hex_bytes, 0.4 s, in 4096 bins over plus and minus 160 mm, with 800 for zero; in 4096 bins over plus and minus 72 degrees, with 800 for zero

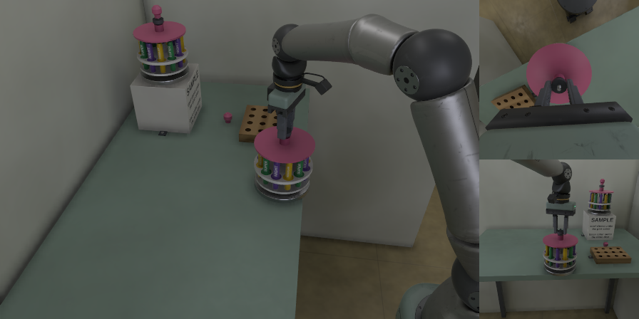R 102 589 852, 0 100 0, -49 0 -87, 30. Base. Camera 767, -1 62 78, 100 2 0

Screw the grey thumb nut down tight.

8018048017FE800950CB6800800800
